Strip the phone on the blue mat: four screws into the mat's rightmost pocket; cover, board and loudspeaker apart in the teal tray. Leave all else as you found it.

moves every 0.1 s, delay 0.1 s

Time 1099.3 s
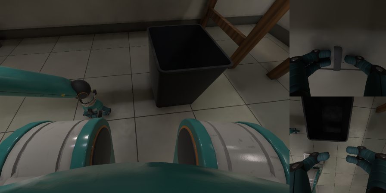C557 R557504333502600501597497524035t500473629i512526630m488526630e620467302 L439636311498600500600502508029t500524630i512478631m488477631e401521281 E500557

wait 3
L500499500
L500498499
L501498493
L503499488
L502499492
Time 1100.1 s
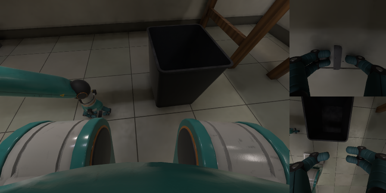C557 R557504333502600501597497524035t500473629i512526630m488526630e620467302 L439636310498600500600502508031t500525630i512477631m488477631e400521280 E500557

hold
hold
L500501499
hold
L500501499
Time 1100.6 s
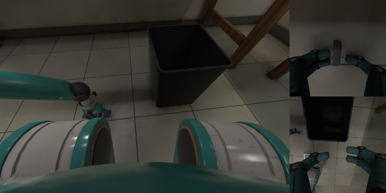C557 R557504333502600501597497524035t500473629i512526630m488526630e620467302 L440636307498600500600502508031t500525630i512477631m488477631e400521279 E500557

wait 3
L500501500
L500502500
L500503500
L500503500
L500500500
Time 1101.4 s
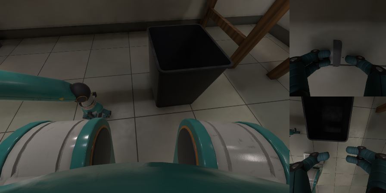C557 R557504333502600501597497524035t500473629i512526630m488526630e620467302 L440636307498600500600502508031t500525629i512477631m488477631e400521279 E500557

hold
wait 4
Lt500497500i500502500m500502500
Lt500494500i500505500m500505500
Lt500494500
Li500505500m500505500
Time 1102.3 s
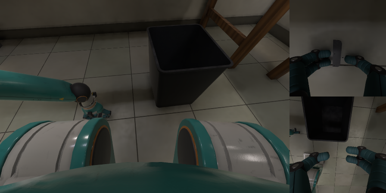C557 R557504333502600501597497524035t500473629i512526630m488526630e620467302 L440636307498600500600502508027t500522629i512478631m488478631e400521279 E500557

Lt500498500i500505500m500505500
Lt500498500i500505500m500505500
Lt500498500i500505500m500505500
Lt500501500i500502500m500502500
Lt500499499i500501499m500501499
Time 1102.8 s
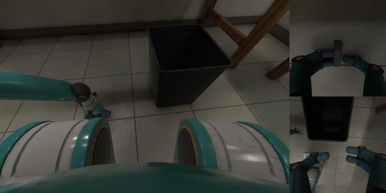C557 R557504333502600501597497524035t500473629i512526630m488526630e620467302 L440636307498600500600502508016t500518630i512485631m488485631e400521279 E500557

hold
Lt500497498i500501499m500502499
Lt500497499
Li500502500
Lt500498499
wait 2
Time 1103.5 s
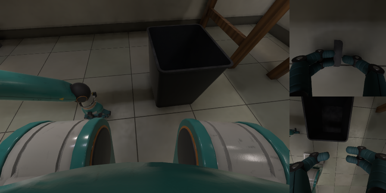C557 R557504333502600501597497524035t500473629i512526630m488526630e620467302 L440636307498600500600502508016t500518630i512485631m488485631e400521279 E500557

hold
hold
hold
hold
hold
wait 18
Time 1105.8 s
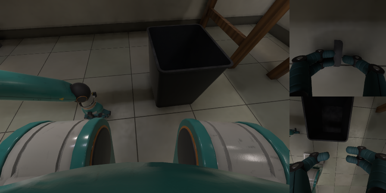C557 R557504333502600501597497524035t500473629i512526630m488526630e620467302 L440636307498600500600502508016t500519630i512486631m488485631e400521279 E500557

hold
hold
hold
hold
hold
Lt500497499
hold
hold
hold
Li500502499
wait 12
L500497500
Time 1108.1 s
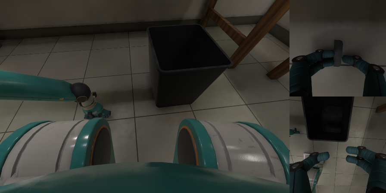C557 R557504333502600501597497524035t500473629i512526630m488526630e620467302 L440636307498600500600502508016t500518630i512485631m488485631e400521279 E500557

L500494500
L500491500
L500489500
L500492500
L500497500
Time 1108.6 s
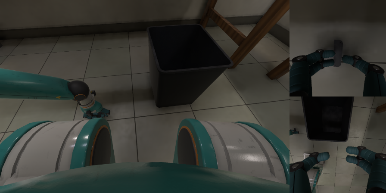C557 R557504333502600501597497524035t500473629i512526630m488526630e620467302 L440633307498600500600502508016t500518630i512485631m488485631e398520279 E500557

hold
hold
hold
hold
hold
L500486500m500501499
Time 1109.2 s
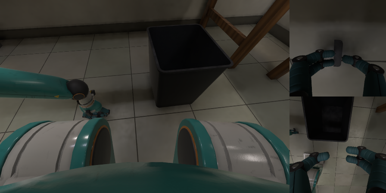C557 R557504333502600501597497524035t500473629i512526630m488526630e620467302 L440632307498600500600502508016t500518630i512485631m488485631e397519279 E500557

L500470500m500501500
L500460500
L501457500
L501455500t500498499i500501500
L501457500
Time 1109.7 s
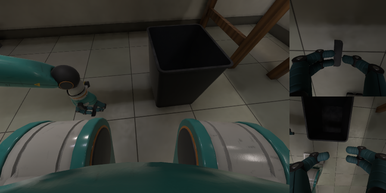C557 R557504333502600501597497524035t500473629i512526630m488526630e620467302 L440614307498600500600502508016t500518630i512485631m488485631e388512279 E500557

L500473500
Li500502499
L501500500
hold
hold
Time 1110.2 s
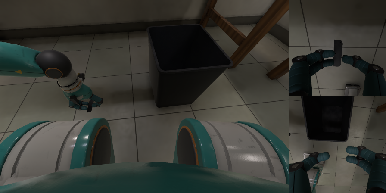C557 R557504333502600501597497524035t500473629i512526630m488526630e620467302 L440604307498600500600502508016t500518630i512485631m488485631e383507280 E500557

hold
hold
R500499500 L500499500
R500496500e499497499 L500496500e500496499
R500491500e499493499 L500491501e500493497
R500487500e499489498 L500487501e501489495
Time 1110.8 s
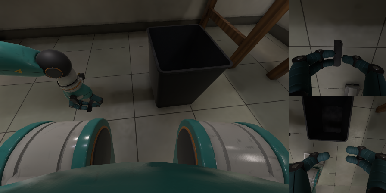C557 R557503333502600501597497524035t500473629i512526630m488526630e620467302 L440604307498600500600502508016t500518630i512485631m488485631e383507280 E500557

R500484499e499485497 L500484500e501486494
R500479499e498481496 L500480500501500500500e501482494
R500476500501500500500e498479496 L500477500e501479494
R500473500e498476496 L500473501e500476495
R500475500e498476496 L499475501e501477496
